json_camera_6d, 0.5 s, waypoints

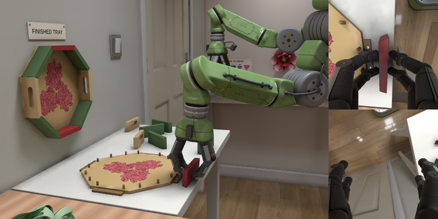R 229 -145 1445, 2 98 20, -65 16 -75, 126, tips 18 -74 147, 18 74 147, -18 74 147, -18 -74 147. L 69 161 863, -6 97 23, 92 14 -37, 16, tips 18 18 145, 18 -15 144, -18 -14 144, -18 17 145. Base. Camera 351, -2 -98 -20
{"right": {"position": [0.229, -0.145, 1.445], "rotation": [0.764, 0.110, -0.636, -0.645, 0.164, -0.746], "gripper": 0.126, "thumb": [0.018, -0.074, 0.147], "index": [0.018, 0.074, 0.147], "middle": [-0.018, 0.074, 0.147], "ring": [-0.018, -0.074, 0.147]}, "left": {"position": [0.069, 0.161, 0.863], "rotation": [0.392, -0.191, 0.900, 0.918, 0.143, -0.369], "gripper": 0.016, "thumb": [0.018, 0.018, 0.145], "index": [0.018, -0.015, 0.144], "middle": [-0.018, -0.014, 0.144], "ring": [-0.018, 0.017, 0.145]}, "base": [0.000, 0.000, 0.000]}

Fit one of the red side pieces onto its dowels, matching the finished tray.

{"right": {"position": [0.229, -0.145, 1.445], "rotation": [0.764, 0.109, -0.637, -0.645, 0.163, -0.746], "gripper": 0.126, "thumb": [0.018, -0.074, 0.147], "index": [0.018, 0.074, 0.147], "middle": [-0.018, 0.074, 0.147], "ring": [-0.018, -0.074, 0.147]}, "left": {"position": [0.069, 0.161, 0.863], "rotation": [0.392, -0.192, 0.900, 0.919, 0.117, -0.375], "gripper": 0.035, "thumb": [0.018, 0.026, 0.146], "index": [0.018, -0.026, 0.147], "middle": [-0.018, -0.026, 0.147], "ring": [-0.018, 0.026, 0.147]}, "base": [0.000, 0.000, 0.000]}
